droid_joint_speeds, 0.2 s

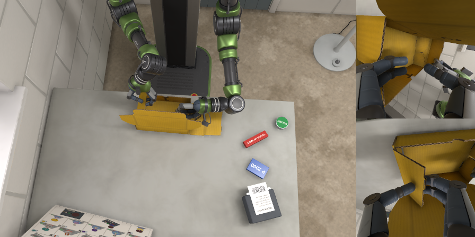R joints -29 1 110 -42 -108 -68, 487 -86 108, 35 9 -93, -2 100 9, 4, tips 0 -9 126, 12 10 130, -12 13 133. L joints 10 6 72 102 -93 79, 514 63 95, 14 -87 -47, 7 -46 88, 30, tips 0 24 130, 12 -22 130, -12 -23 131. Torso joints 750. Base. Camera 969 108 1435, -30 -3 -95, -8 100 -1

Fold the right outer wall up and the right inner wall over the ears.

[-0.12, 0.06, -0.15, 0.00, -0.01, 0.15, 0.92, 0.000, -0.040, 0.006, 0.000, 0.036, 0.003, 0.000, 0.036, 0.000, 0.00, 0.00, -0.01, 0.00, 0.00, 0.00, 0.70, 0.000, 0.000, 0.000, 0.000, 0.000, 0.000, 0.000, 0.000, 0.000, 0.000, 0.000, 0.000, 0.00]
